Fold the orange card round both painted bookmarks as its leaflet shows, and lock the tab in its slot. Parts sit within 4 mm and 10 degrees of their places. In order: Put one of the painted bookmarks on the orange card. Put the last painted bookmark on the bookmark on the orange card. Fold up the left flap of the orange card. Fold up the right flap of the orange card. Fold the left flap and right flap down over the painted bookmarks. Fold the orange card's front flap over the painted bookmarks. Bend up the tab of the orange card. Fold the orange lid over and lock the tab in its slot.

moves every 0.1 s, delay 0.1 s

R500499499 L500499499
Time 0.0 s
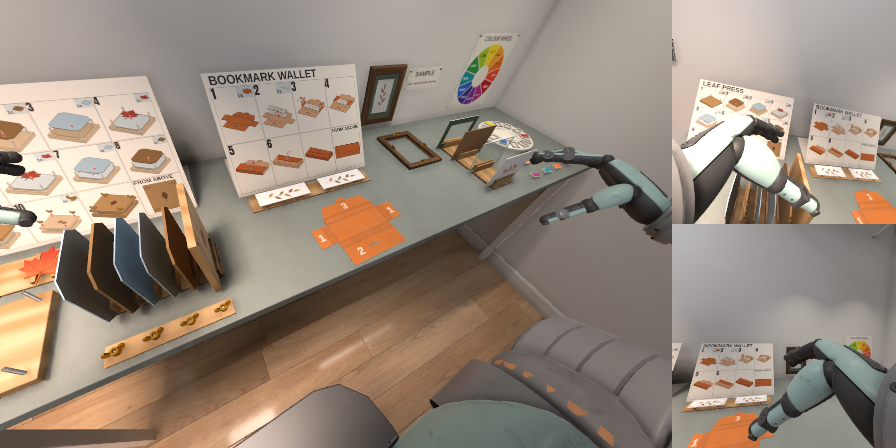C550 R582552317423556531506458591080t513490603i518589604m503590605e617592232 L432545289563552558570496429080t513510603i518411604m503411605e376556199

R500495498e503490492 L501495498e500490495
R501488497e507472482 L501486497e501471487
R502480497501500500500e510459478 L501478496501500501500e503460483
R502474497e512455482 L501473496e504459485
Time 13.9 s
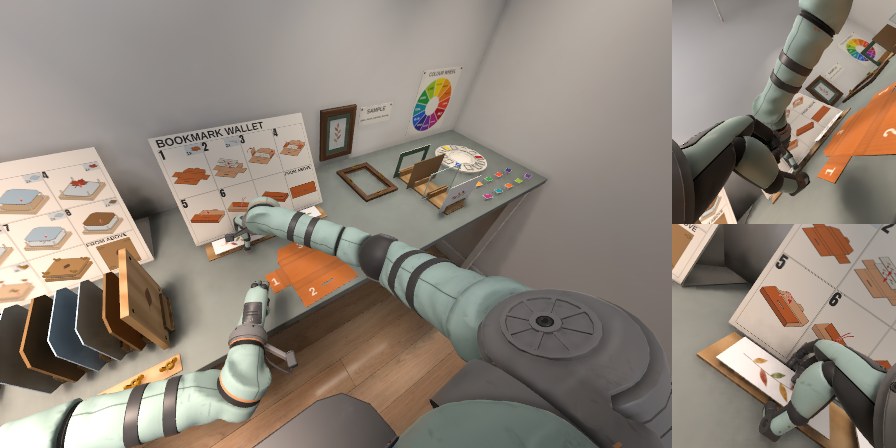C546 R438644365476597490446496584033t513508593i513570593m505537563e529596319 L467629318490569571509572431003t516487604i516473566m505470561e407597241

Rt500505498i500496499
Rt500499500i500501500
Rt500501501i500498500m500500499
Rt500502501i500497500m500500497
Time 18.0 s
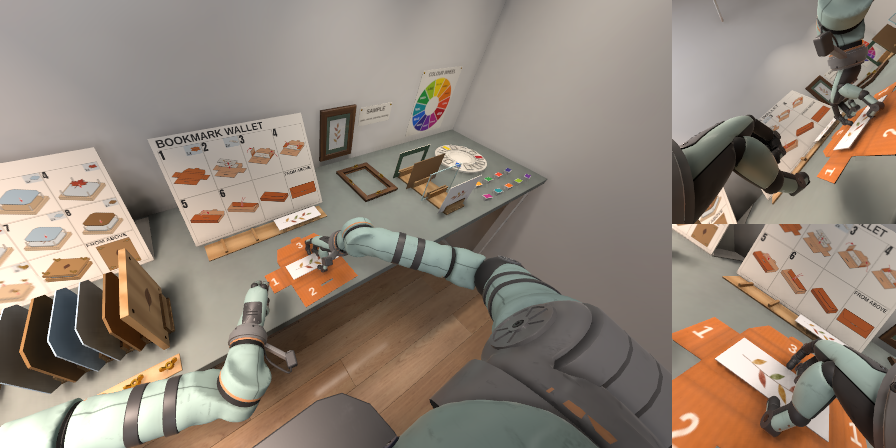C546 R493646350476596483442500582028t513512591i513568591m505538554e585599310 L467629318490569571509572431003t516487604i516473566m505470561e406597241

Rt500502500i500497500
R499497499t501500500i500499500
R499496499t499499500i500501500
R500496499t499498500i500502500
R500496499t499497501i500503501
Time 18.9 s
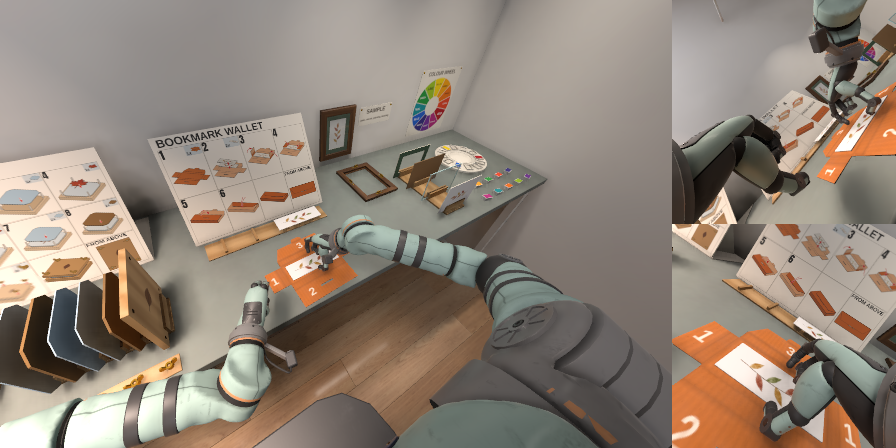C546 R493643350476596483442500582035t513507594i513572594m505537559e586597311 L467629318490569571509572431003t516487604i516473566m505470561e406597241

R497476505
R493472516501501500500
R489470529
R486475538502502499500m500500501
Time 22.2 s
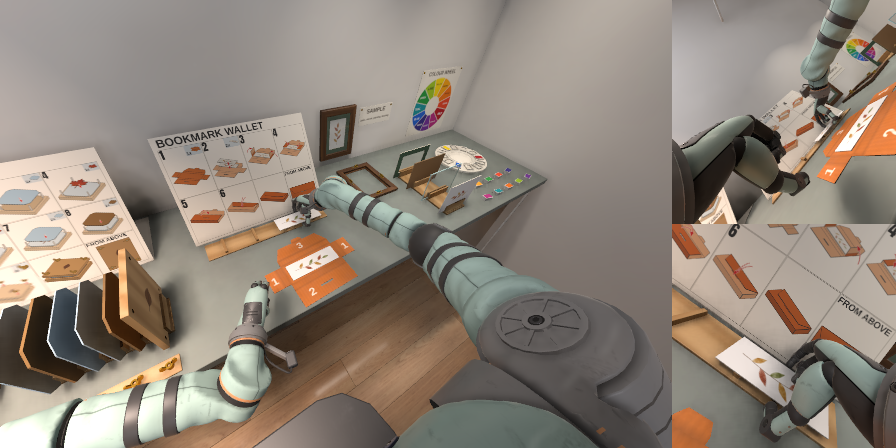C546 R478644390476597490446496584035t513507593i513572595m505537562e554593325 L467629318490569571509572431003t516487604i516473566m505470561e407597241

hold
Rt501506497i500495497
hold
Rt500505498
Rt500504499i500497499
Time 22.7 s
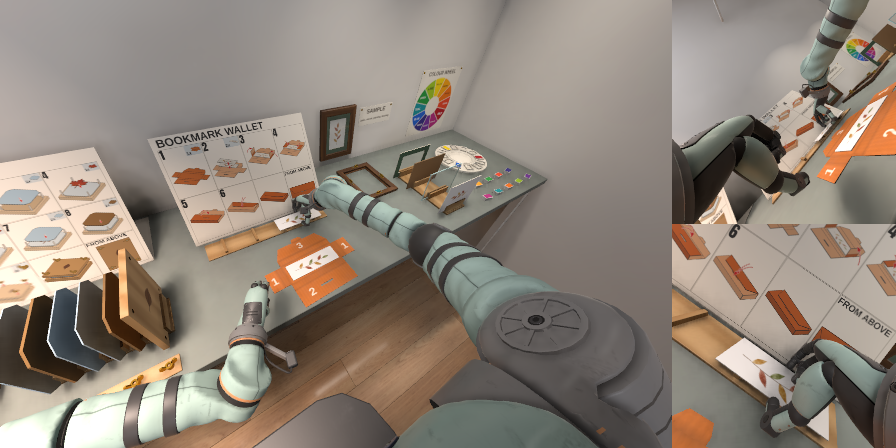C546 R478644390476597490446496584028t514512591i513568592m505537562e554593325 L467629318490569571509572431003t516487604i516473566m505470561e407597241

Ri500499499
Rt500505499i500496499m500500498
Rm500500497
hold
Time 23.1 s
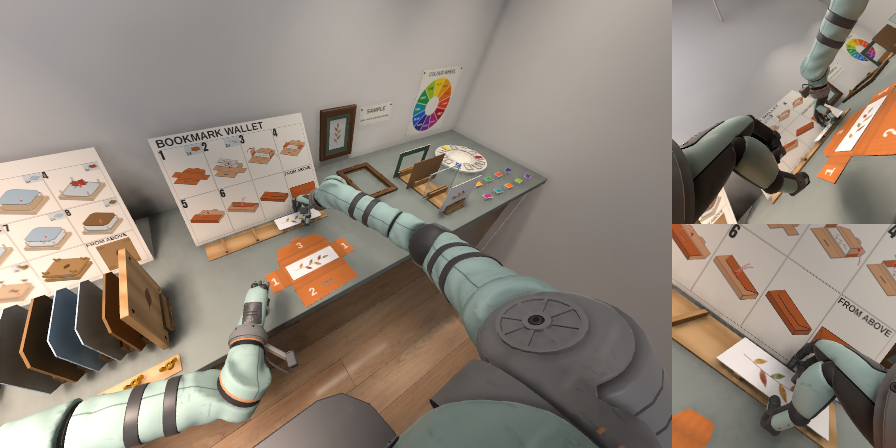C546 R478644390476597490446496584027t514513591i513569592m505537561e554593325 L467629318490569571509572431003t516487604i516473566m505470561e407597241

Rm500500497
R500496499
R500494499m500500497
R500491498
R500486496
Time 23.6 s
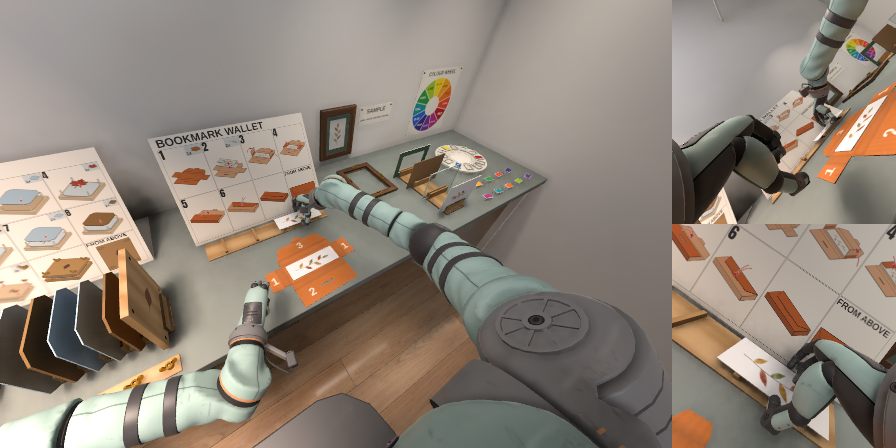C546 R478643390476597490446496584027t514513591i513569592m505537557e555593325 L467629318490569571509572431003t516487604i516473566m505470561e407597241

R501478493m500500498
R506475483
R511476467499499500500
R516481455498498500500
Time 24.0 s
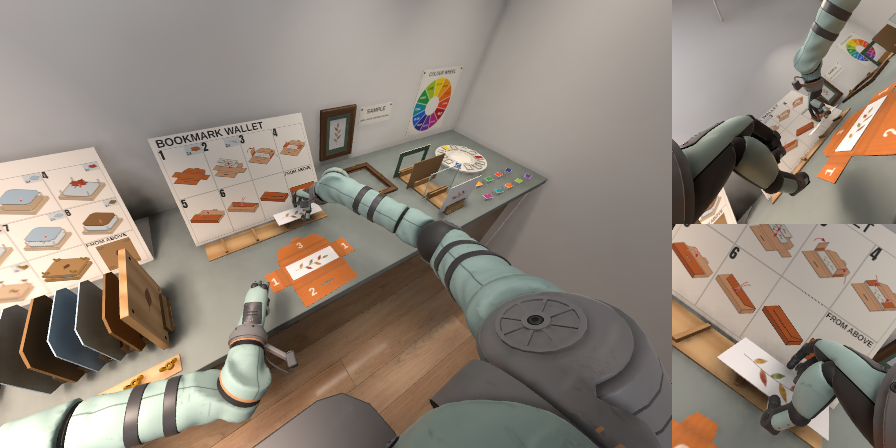C546 R480634385476597490446496584027t514513591i513569592m505537555e564591324 L467629318490569571509572431003t516487604i516473566m505470561e407597241

R517488450497498500500
R517496450497498501500
R517503450497498500500
R516510453497498500500
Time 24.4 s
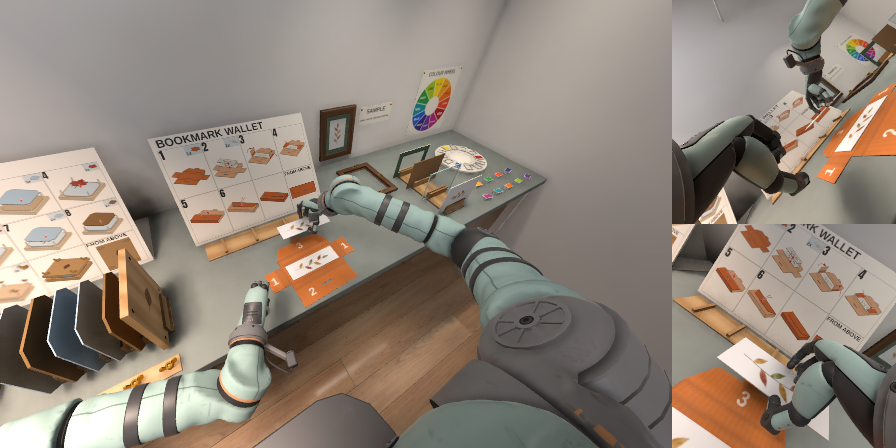C546 R487631365476596487444497583027t514513591i513569592m505537555e580592319 L467629318490569571509572431003t516487604i516473566m505470561e406597241

R513516459497498500500
R509517470498498500500
R505514484
R502509494
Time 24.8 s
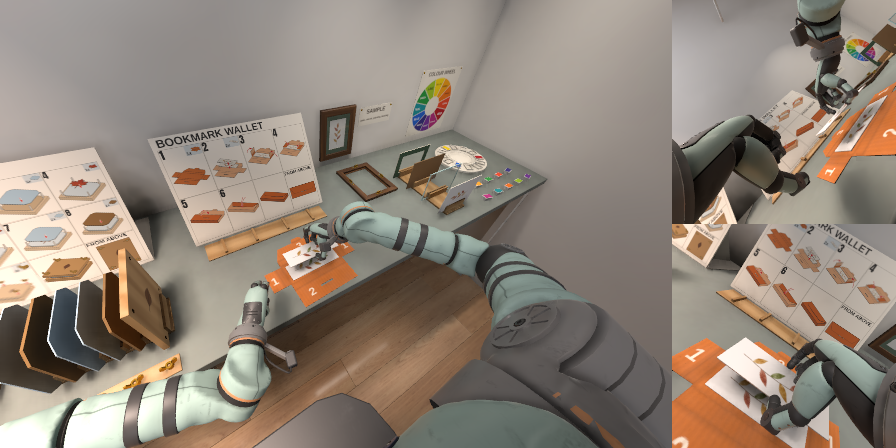C546 R492637350476596484442500582027t514513591i513569592m505537555e586595313 L467629318490569571509572431003t516487604i516473566m505470561e406597241

hold
hold
hold
R500505499 L498501507
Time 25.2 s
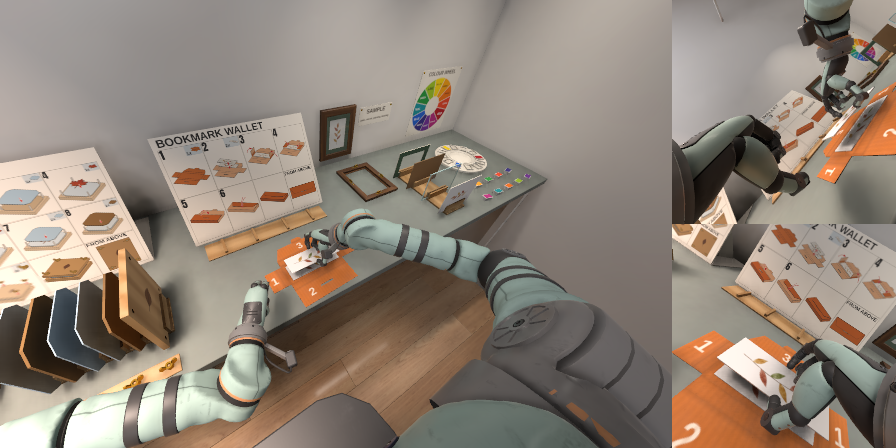C546 R492639349476596483442500582027t514513591i513569592m505537555e586595312 L467629318490569571509572431003t516487604i516473566m505470561e406597241

R500512499 L495504516499500499500
R500513499 L494509521497500499500
R500510499 L493513522497500500500e506492513
R500505499 L495514517e507494510
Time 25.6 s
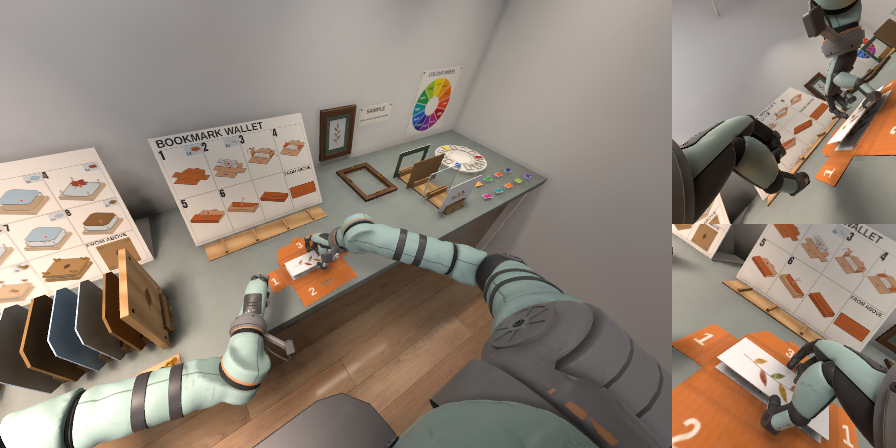C546 R493644349476596483442500582027t514513591i513569592m505537555e586598311 L465633325491571569510570429003t516487604i516473566m505470561e408595245

R499502499 L497513510e506500505
R499501498 L499511503e505502502
R500502498 L500508500
R500502499 L500504499
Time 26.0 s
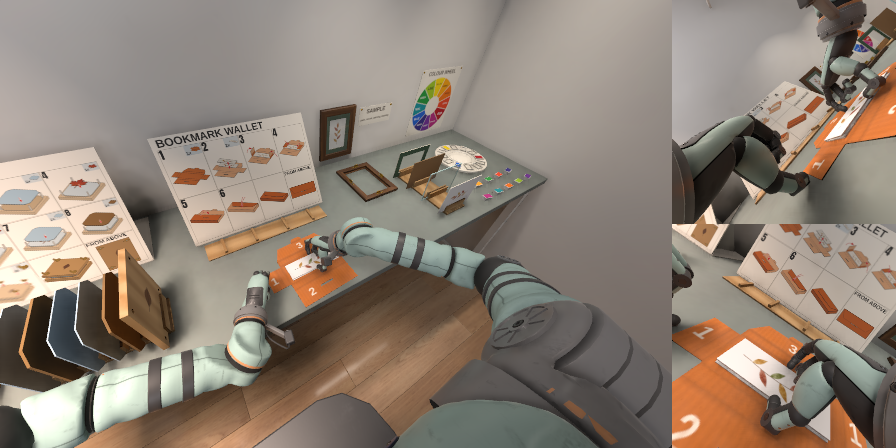C546 R492646349476596483442500582027t514513591i513569592m505537555e585599310 L464639330491572569509570429003t516487604i516473566m505470561e411595247

R500502499 L499503499t497500500
L499502500
hold
Lt498503500
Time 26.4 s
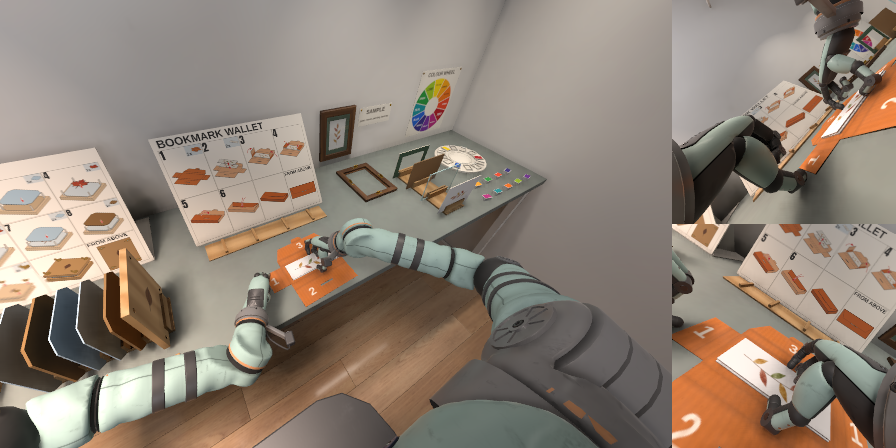C546 R492646350476596484442499582027t514513590i513569591m505537555e585599311 L464640330491572569509570429000t515483604i516473566m505470561e411596247

hold
L500500500
R500502499 L503499500
L507499501
L507499502
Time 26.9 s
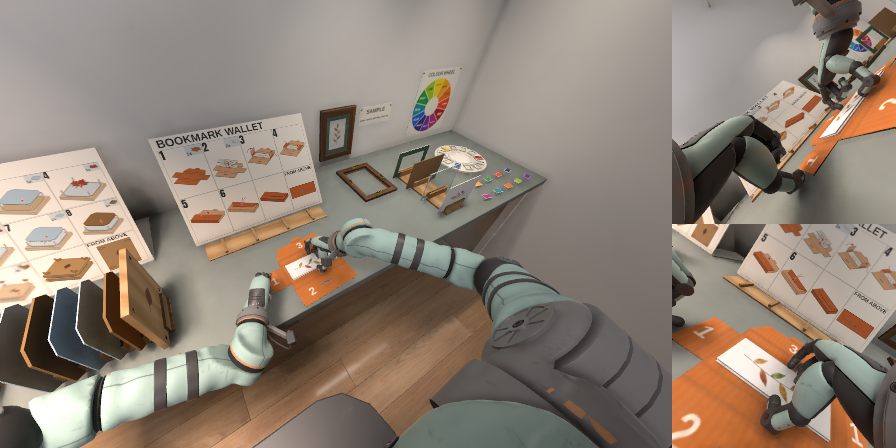C546 R492646350476596484442499582027t514513590i513569591m505537555e585599311 L465640330491572569509570429000t513483603i516473566m505470561e412596248

L505499502t500502501
L503498501
L502498501
L501496501t504501500
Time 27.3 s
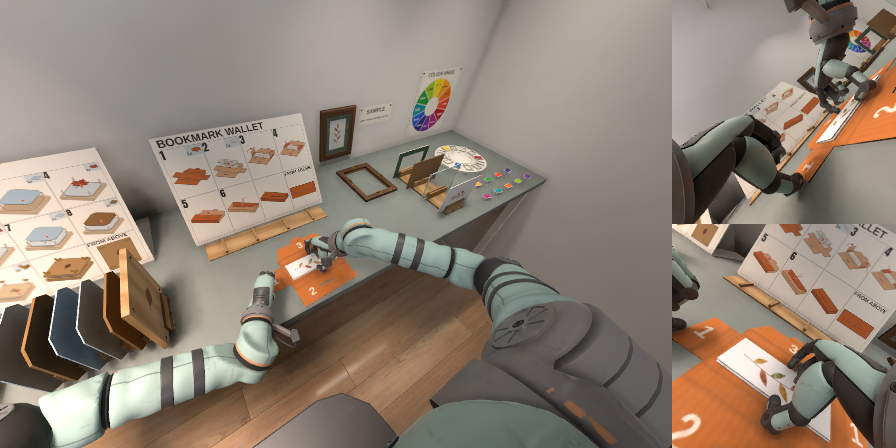C546 R492646350476596484442499582027t514513590i513569591m505537555e585599311 L467640331491572569509569429000t510484604i516473566m505470561e413597248

Rt498504500m500500499 L500494500t504501500
L501492500
L502491500
L503491501
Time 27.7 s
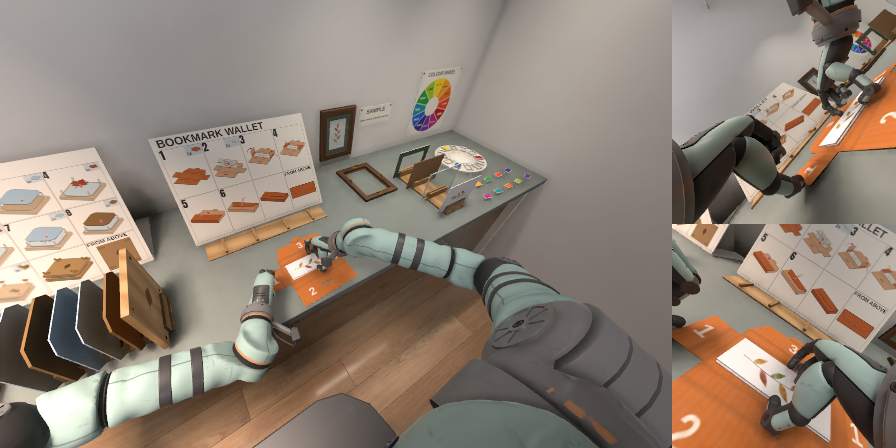C546 R492646350476596484442500582028t513513590i513569591m505537554e585599311 L467637331490572569509570429002t510486604i516473566m505470561e413596248

L505491502
L506492504
L507493504t504499500e504495507
L508494505e505496507
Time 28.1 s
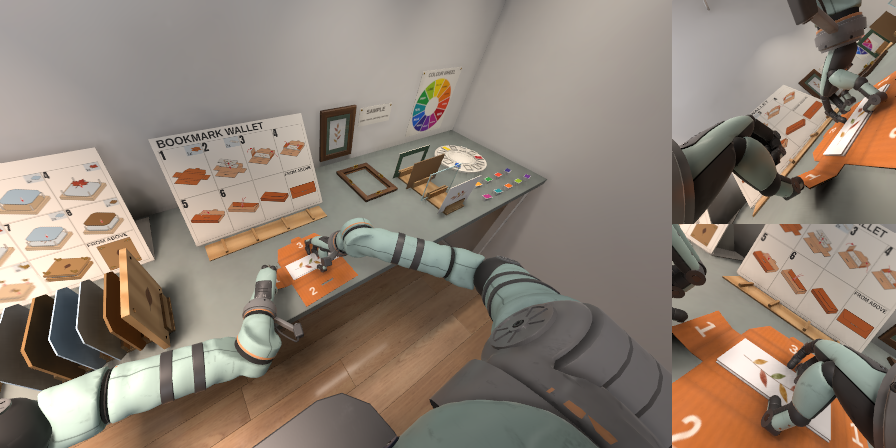C546 R492646350476596484442500582027t513513590i513569591m505537554e585599311 L469634333490572569509570429003t508487604i516473566m505470561e414595250

L508496505
L508497506
L507498506
L504496505
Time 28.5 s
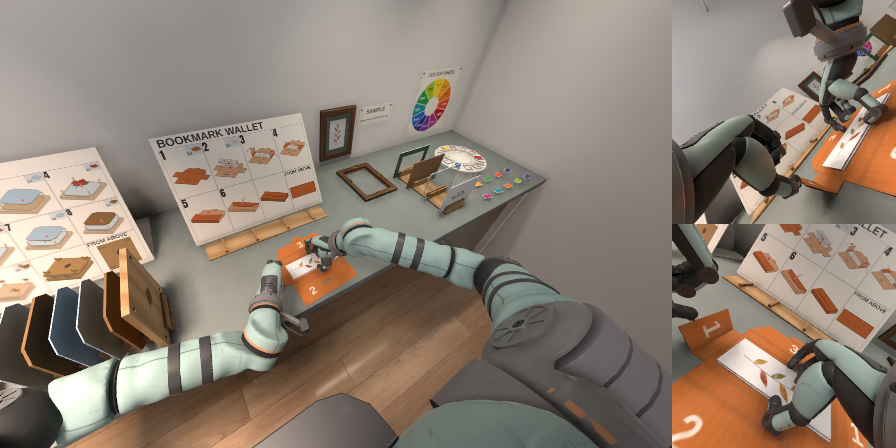C546 R492646350476596484442500582027t513513590i513569591m505537554e585599311 L472632335491572569509569429000t509482603i516473566m505470561e416594252

L500493501
L493495495
L487500490t501501500
L485506489e488498492
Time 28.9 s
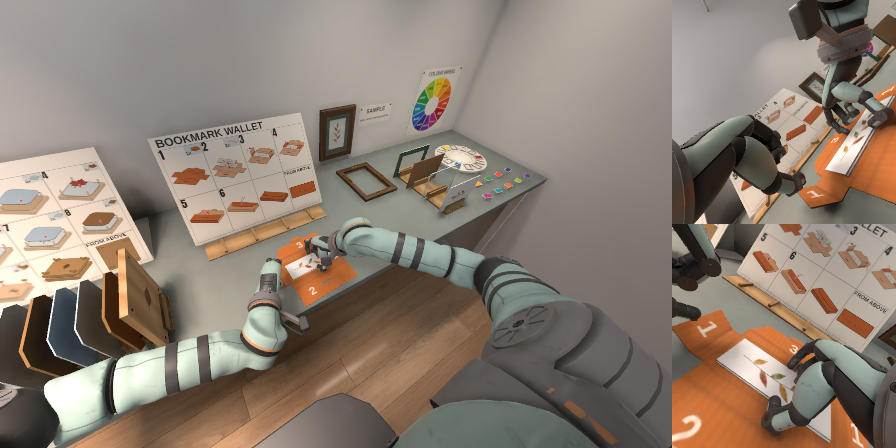C546 R492646350476596483442500582028t513513590i513569591m505537554e585599310 L469631333491572569509569429001t513485604i516473566m505470561e413594250

L486510491
L489513493
L493515494
L498511498
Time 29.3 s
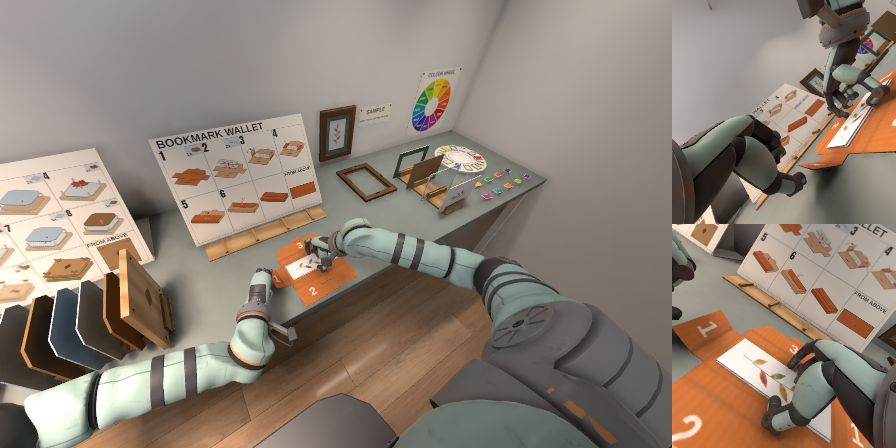C546 R492646350476596484442500582028t513513590i513569591m505537554e585599311 L465638330491572569509570429001t513485604i516473566m505470561e411596247

L502506501
hold
hold
hold
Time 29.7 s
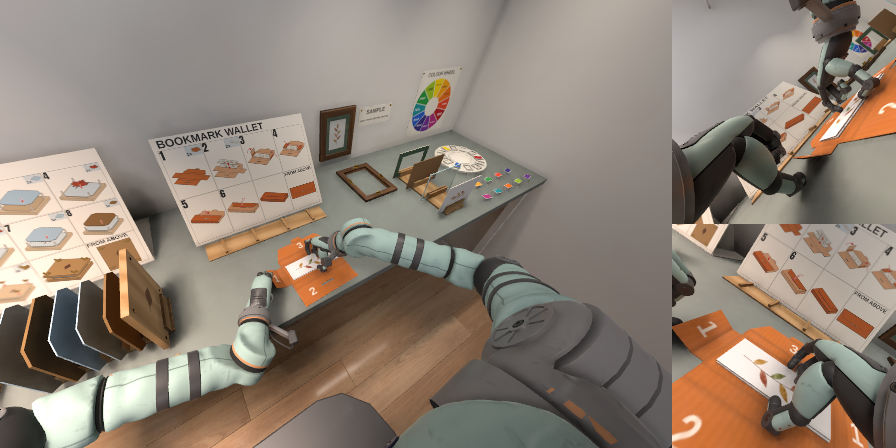C546 R492646350476596484442500582028t513513590i513569591m505537554e585599311 L465639330491572569509570429001t513485604i516473566m505470561e412597247

L506498503
L512498507
L512498508e512499510
L511497507
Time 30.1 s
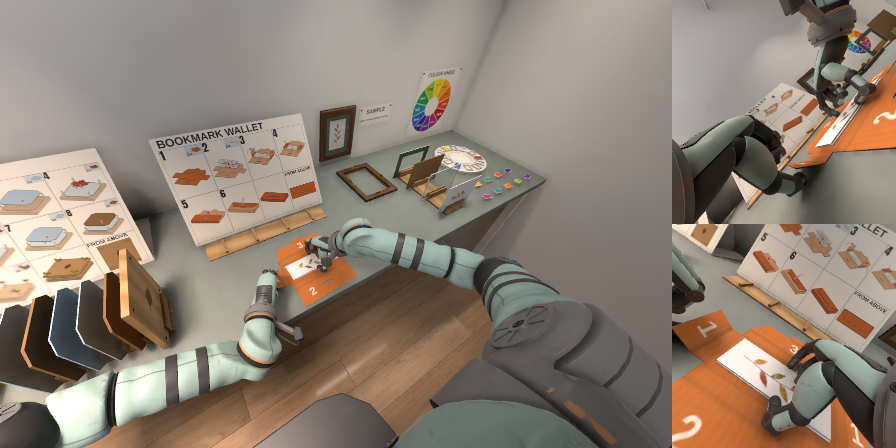C546 R492646350476596484442500582028t513513590i513569591m505537554e585599311 L469639333491572569509570429001t513485604i516473566m505470561e416597250

L508495505
L506493504
L506492503
L506492503
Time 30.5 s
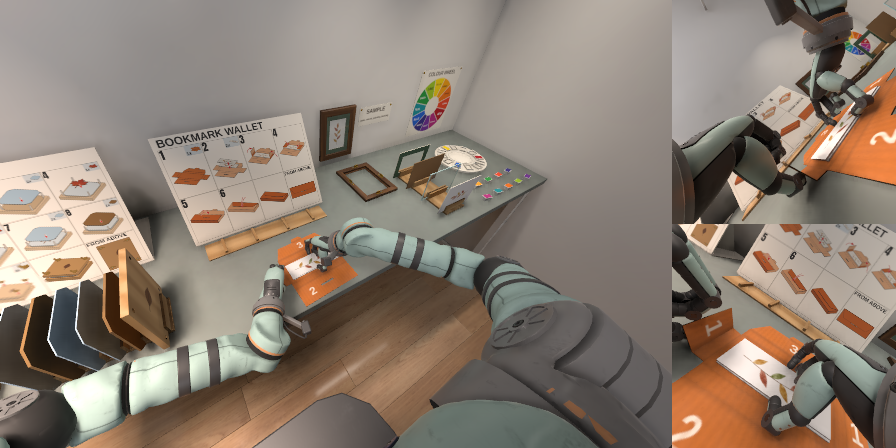C546 R492646350476596484442500582028t513513590i513569591m505537554e585599311 L472637335491572569509570429002t513486604i516473566m505470561e418596252

L506493504
L506494504t501500500
L507496504
L508497505
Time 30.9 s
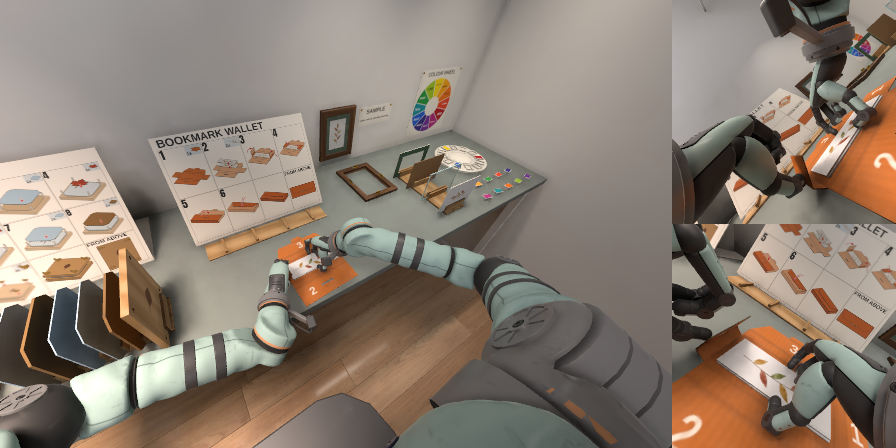C546 R492646350476596484442500582028t513513590i513569591m505537554e585599311 L475635337491572569509570429001t512486603i516473566m505470561e421596253

L508498505t501501500
R500502499 L507499503t501501500e508498505
R500499499 L509498494e505501502
R500497499t500504500 L511496485e502506497
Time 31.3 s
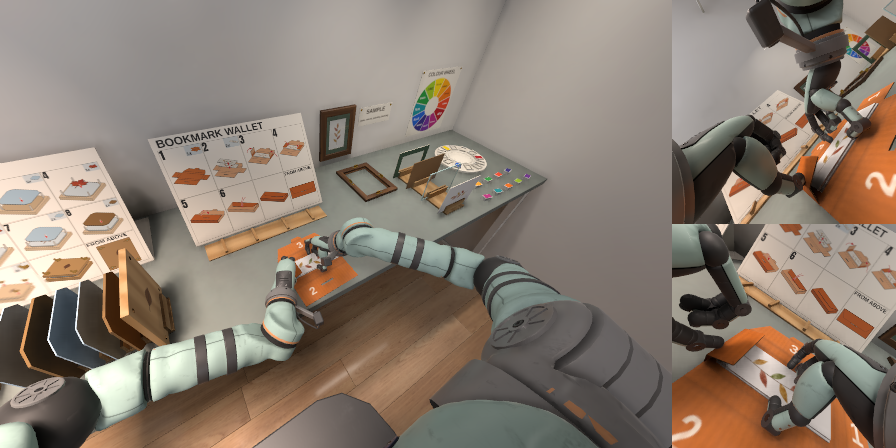C546 R492646350476596483442500582028t513513591i513569591m505537554e585599310 L479634337491572569509570429001t512485603i516473566m505470561e424596254

L511496483e501507495
L508495485
L504497490
hold
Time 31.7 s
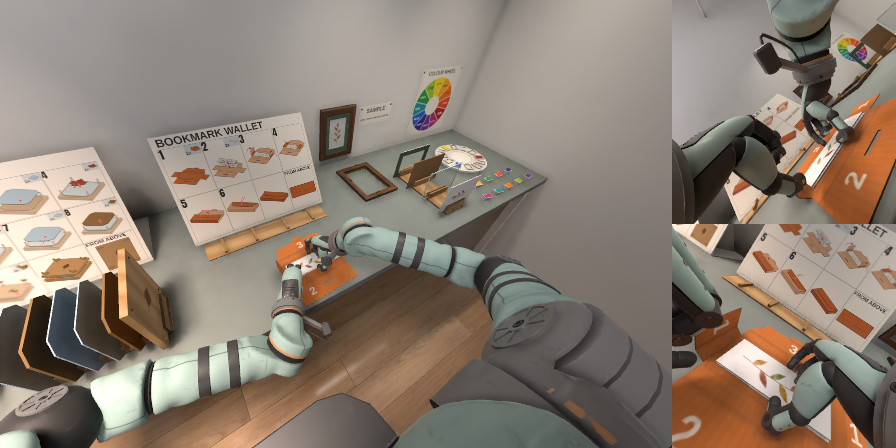C546 R492646349476596483442500582028t513512591i513569592m505537554e585598310 L483633332491572569509570429002t513486603i516473566m505470561e424598252

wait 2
L500498499
Ri501497499
R500497498t500501500i500499500
Rt500499500i500501500
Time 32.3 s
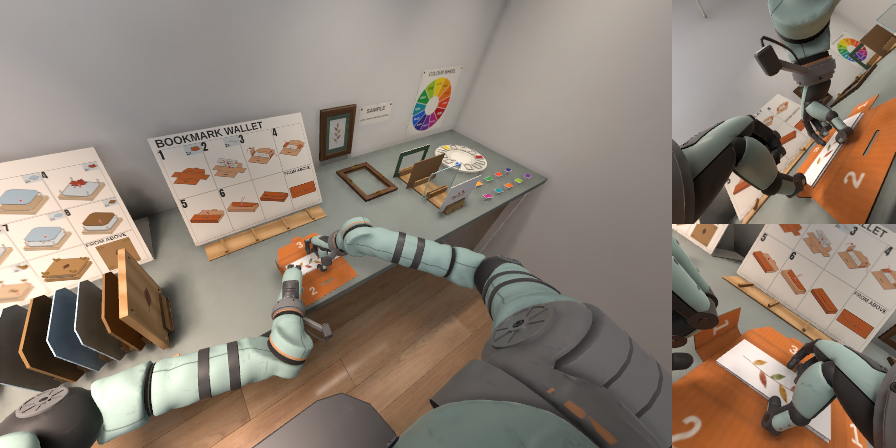C546 R492646349476596483442500582028t513513591i513569592m505537554e585598310 L483633332491572569509570429002t513486603i516473566m505470561e424599252

R500497499t499498500
R499496499t500497500i500502502
R499495499t500495503i500503503m500500503
R500495499m500500505
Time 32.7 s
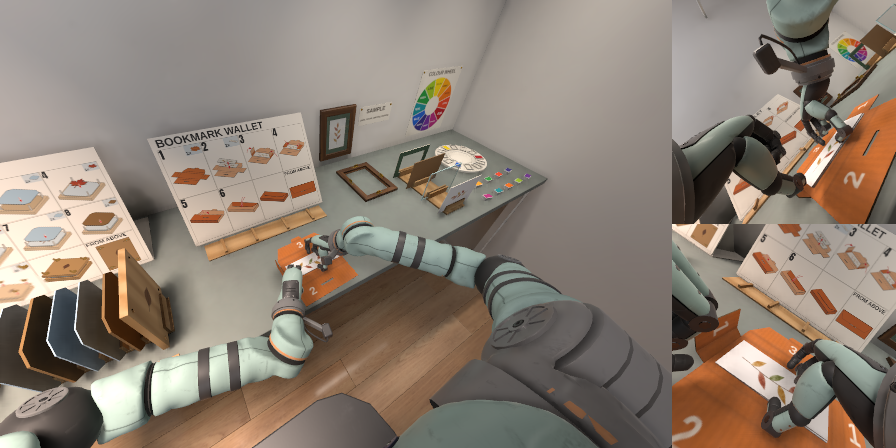C546 R492645349476596483442500582030t512510591i513570593m505537554e585598311 L483633332491572569509570429002t513486603i516473566m505470561e424599252

R500493499t501497502m500500505
R500489499t500499500m500500505
R504480501500498500500
R507474503501496500500m500500503
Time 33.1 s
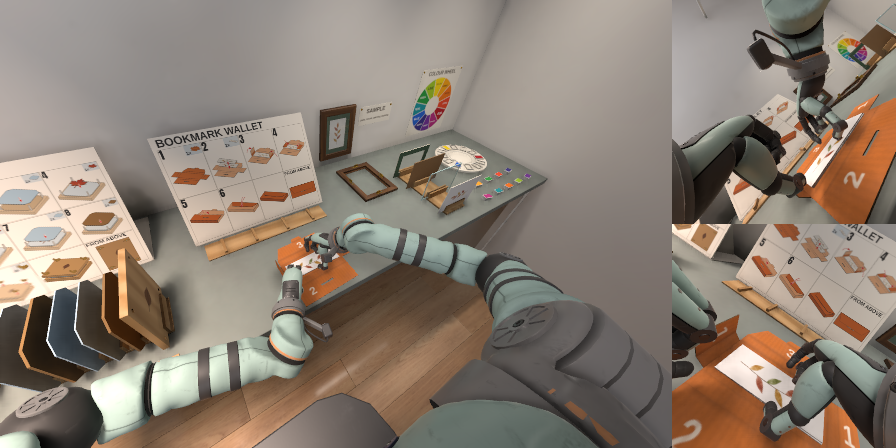C546 R493641350476596483442500581035t513507593i513572594m505537560e587595312 L483633332491572569509570429002t513486603i516473566m505470561e424598252

R508481505503491501500
R509491506505485501500
R510496507506482501500
R511497508506482502500
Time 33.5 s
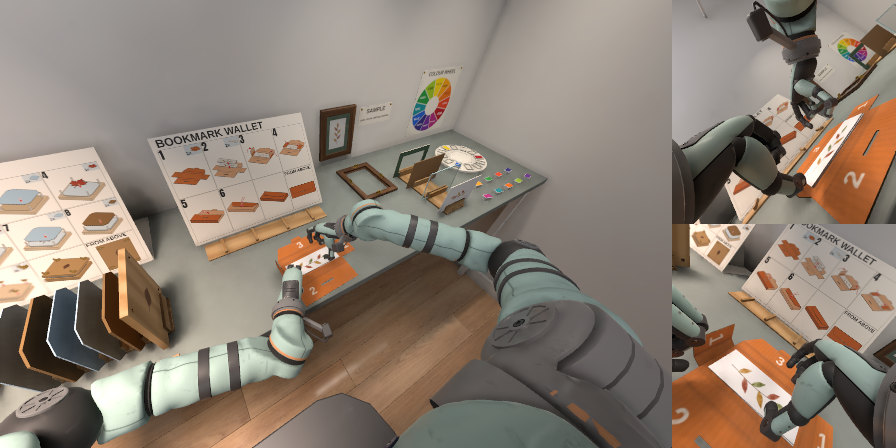C546 R497635352478596485429495570034t512507593i513572594m505537562e591587314 L483633332491572569509570429002t513486603i516473566m505470561e424599252

R512498509506483502500
R512498509507482501500
R513497509507482501500
R513497509506482501500
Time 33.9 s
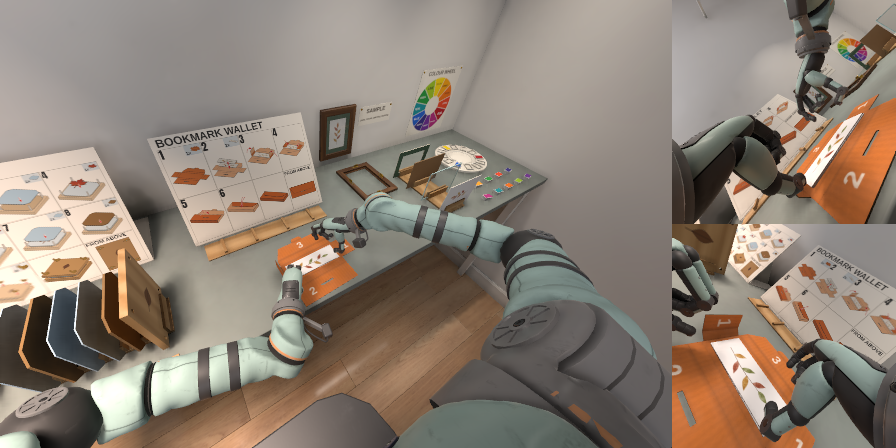C546 R502635357479597488413487548034t512507593i513572594m505537562e593583315 L483633332491572569509570429002t513486603i516473566m505470561e424599252

R514498509506482501500
R513498508506482501500 L500499499
R513498507506482501500 L503499502499500500500
R512497506507482501500 L507500507497500499500
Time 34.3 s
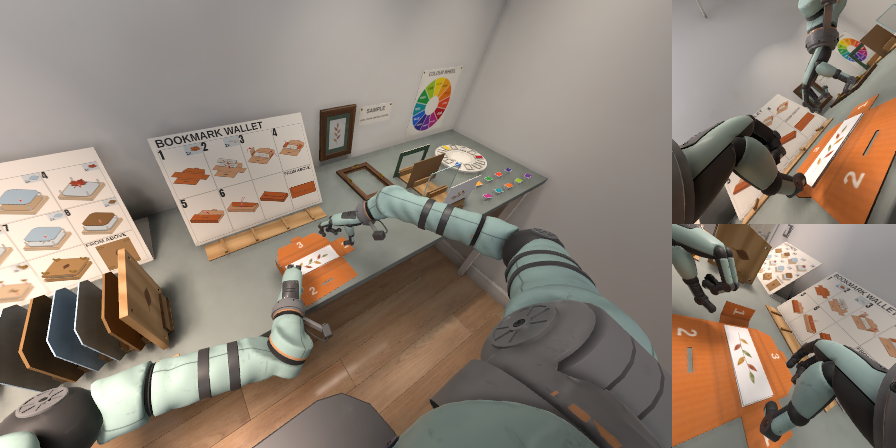C546 R508634361480598491404483522034t512507593i513572594m505537562e592584315 L483633332491572569509569429002t513486603i516473566m505470561e425598252

R512498505507482501500 L511501512496500499500
R511499504506482501500 L513502515495500499500
R509500502506483501500 L515504517492500499500e521490514
R508503501505486501500 L514506516491500499500e521488514
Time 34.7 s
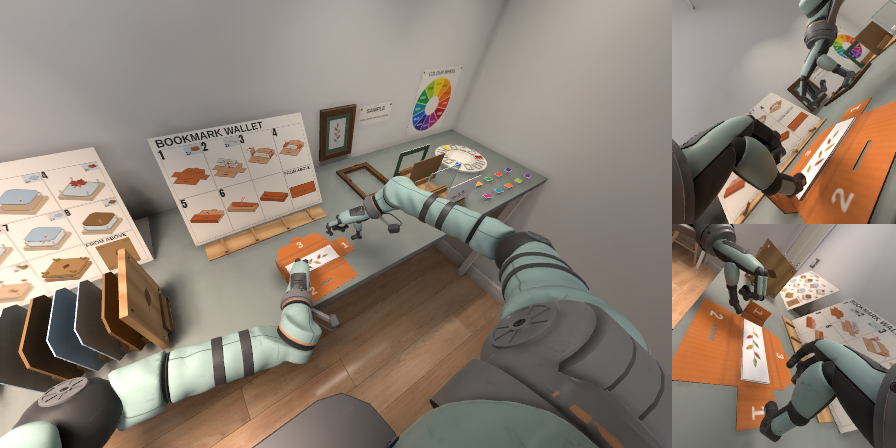C546 R513634364480598495402480493034t512507593i513572594m505537562e590586315 L488635338492577563511564424002t513486603i516473566m505470561e432596257

R506512501503491500500 L509506510493500499500
R504520501 L503507504496500499500
R501518499 L500507500498500500500
R500512498 L500507498
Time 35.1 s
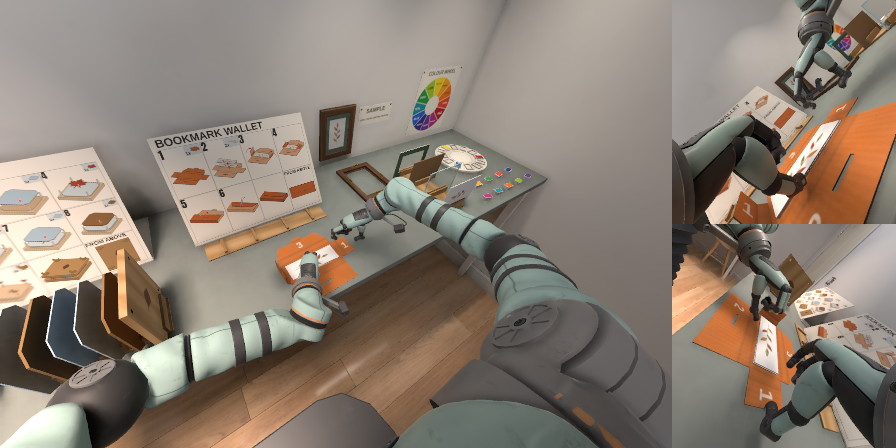C546 R515641365480598496404479482034t512507593i513572594m505537562e587590315 L491639342492583556511556418002t513486603i516473566m505470561e436595259

R500506499 L499505498
R500503500 L499504500
L499503501
L499503501
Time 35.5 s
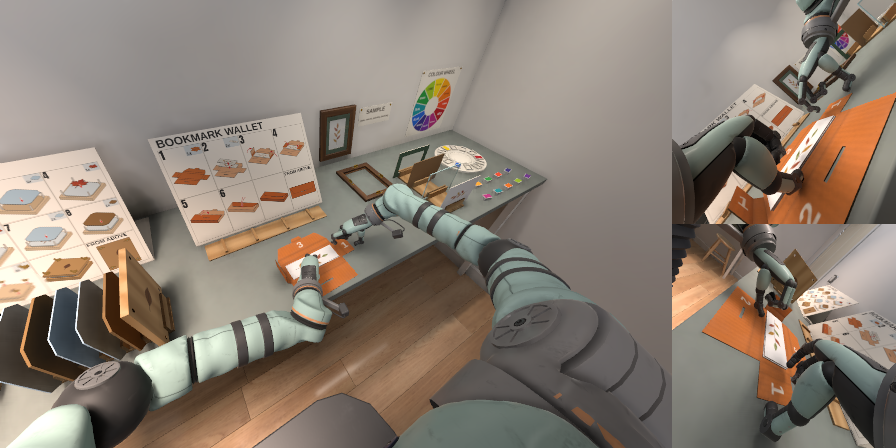C546 R515644366480598496404479482034t512507593i513572594m505537562e585592316 L491641342492583555511556418000t513481602i516473566m505470561e437595259

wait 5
R500499500
hold
hold
R498501501
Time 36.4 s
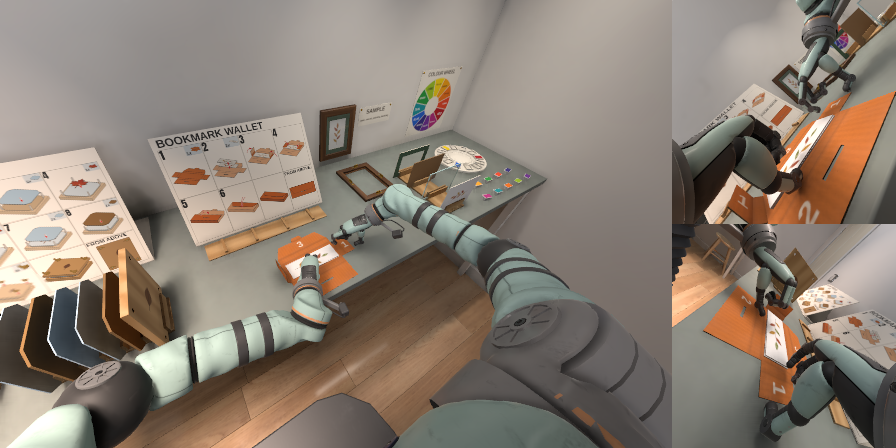C546 R515644366480598496404480482034t512507593i513572594m505537562e585592316 L491641342492583555511556418000t513480602i516473566m505470561e437595259

R496503502
R497502501
Rt501499501
hold
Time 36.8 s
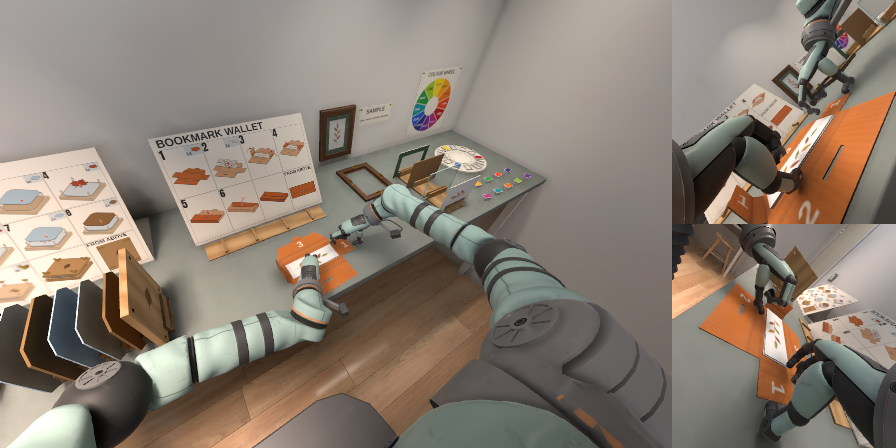C546 R514645367480598497404480482034t513507593i513572594m505537562e584592316 L491641342492583555511556418000t513480602i516473566m505470561e437595260

hold
R498500498
R497500497t501498501
R495500496
R495500495
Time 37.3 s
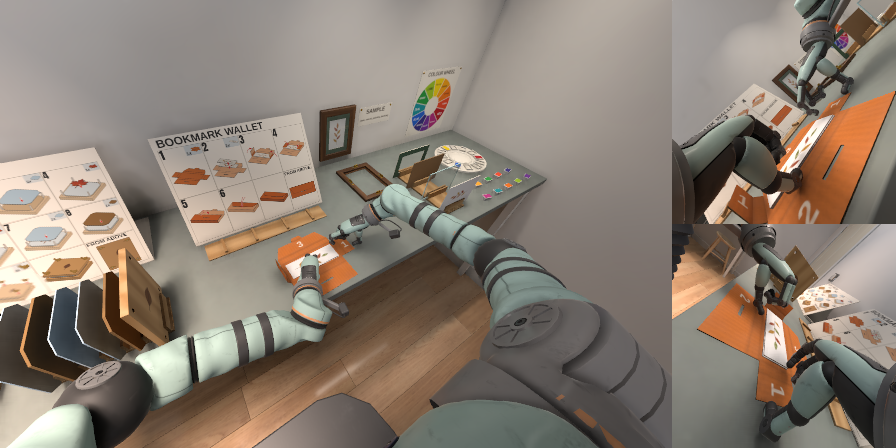C546 R513645366480598497404480482035t513506593i513572594m505537562e584592316 L491641342492583555511556418000t513480602i516473566m505470561e437595259

R496500496t502499501
R497499497
R498497498t503501501
R498495498t503502500
